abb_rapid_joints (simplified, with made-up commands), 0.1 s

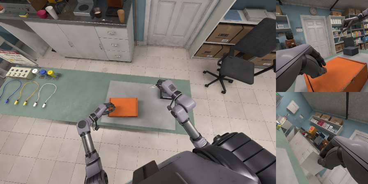R joints -30 15 139 11 -30 3, 407 -267 281, 62 12 -77, 76 14 63, 0, tips 15 40 124, 21 52 126, 5 51 125, -12 43 56, -28 40 51. L joints -3 9 101 78 -70 -46, 423 95 138, -3 -68 -73, -64 58 -51, 4, tips 15 -38 124, 21 -57 125, 5 -57 125, -11 -40 66, -27 -38 59. Torso joints 661. Base. Camera 211 -23 869, 33 -15 -93, -41 -91 0
T_ROB_R: MoveAbsJ [-30.4,15.2,138.5,11.2,-30.5,2.8], v10, fine, tool0;
T_ROB_R: g_MoveTo 0.0;
T_ROB_R: Set_thumb [14.9,40.4,123.8];
T_ROB_R: Set_index [20.8,51.5,125.5];
T_ROB_R: Set_middle [5.0,50.6,124.8];
T_ROB_R: Set_ring [-11.8,42.7,55.6];
T_ROB_R: Set_little [-27.7,40.0,50.7];
T_ROB_L: MoveAbsJ [-2.5,9.0,101.3,78.1,-70.2,-46.1], v10, fine, tool0;
T_ROB_L: g_MoveTo 4.4;
T_ROB_L: Set_thumb [15.2,-37.5,124.4];
T_ROB_L: Set_index [21.3,-57.0,125.3];
T_ROB_L: Set_middle [5.0,-56.7,125.0];
T_ROB_L: Set_ring [-11.3,-40.0,65.7];
T_ROB_L: Set_little [-27.1,-37.6,59.3];
Set_torso [661.5];
Set_base [0.0,0.0,0.0];

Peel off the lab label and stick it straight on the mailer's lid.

T_ROB_R: MoveAbsJ [-23.9,15.6,139.0,34.6,-39.4,-13.9], v1000, fine, tool0;
T_ROB_R: Set_thumb [15.9,51.4,119.8];
T_ROB_R: Set_index [19.9,44.1,122.7];
T_ROB_R: Set_middle [5.0,44.7,121.8];
T_ROB_R: Set_ring [-11.6,42.3,56.0];
T_ROB_R: Set_little [-27.4,39.7,50.9];
T_ROB_L: MoveAbsJ [-1.2,9.1,99.7,79.5,-70.5,-49.0], v80, fine, tool0;
T_ROB_L: g_MoveTo 4.1;
T_ROB_L: Set_thumb [15.3,-37.7,124.5];
T_ROB_L: Set_index [21.5,-56.9,125.2];
T_ROB_L: Set_middle [5.0,-56.6,125.6];
T_ROB_L: Set_ring [-11.5,-39.8,65.4];
T_ROB_L: Set_little [-27.1,-37.6,59.4];
Set_base [0.0,0.1,0.0];
